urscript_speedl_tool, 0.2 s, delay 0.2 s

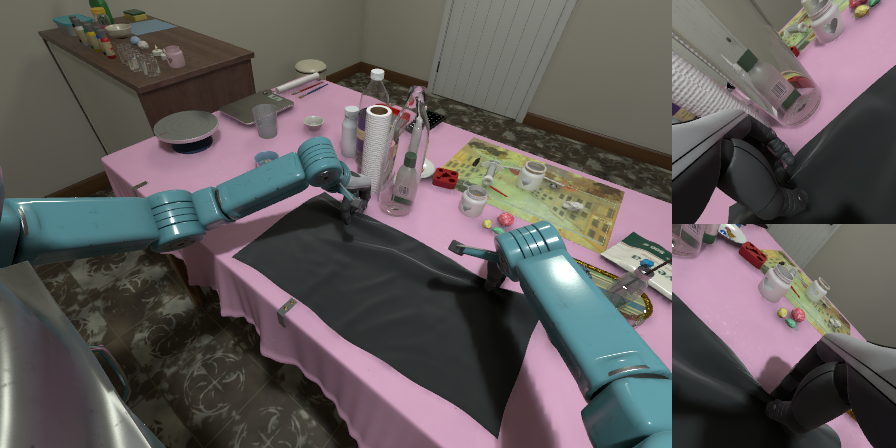R 312 518 372, 1 100 0, 60 0 80, 0, tips 15 34 124, 17 47 124, 4 44 124. L 54 526 568, 1 100 1, -60 1 -80, 23, tips 15 -19 125, 21 -64 125, 4 -51 126. Camera 541, 1 70 71, 100 -2 0

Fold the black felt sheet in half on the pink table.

speedl(in_tool([0.000, 0.000, 0.000, 0.00, 0.00, 0.00]), a=5) # right
rq_move(254) # right
set_thumb([0.000, 0.000, 0.000]) # right
set_index([0.000, 0.000, 0.000]) # right
set_middle([0.000, 0.000, 0.000]) # right
speedl(in_tool([0.000, 0.000, 0.000, 0.00, 0.00, 0.00]), a=5) # left
rq_move(255) # left
set_thumb([0.005, -0.026, -0.006]) # left
set_index([-0.005, 0.017, -0.005]) # left
set_middle([0.000, 0.009, -0.004]) # left
